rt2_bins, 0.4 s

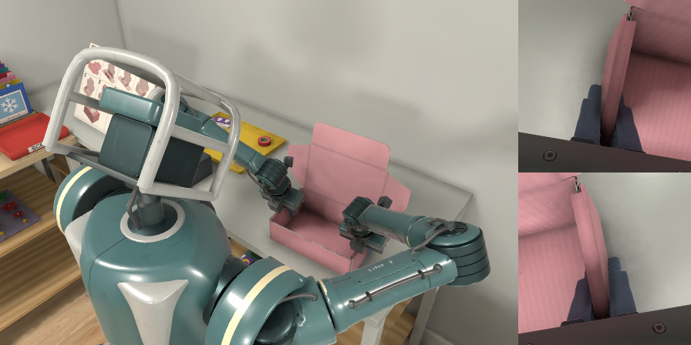R 531 -152 28, 43 4 -90, 9 -100 0, 9. L 508 82 42, 43 5 -90, 8 -100 -1, 9. Base. Camera -253 -480 882, 60 53 -60, 65 -76 -2

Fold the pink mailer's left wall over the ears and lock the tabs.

0 128 128 127 128 128 128 237 128 128 116 127 127 128 237 128 128 128
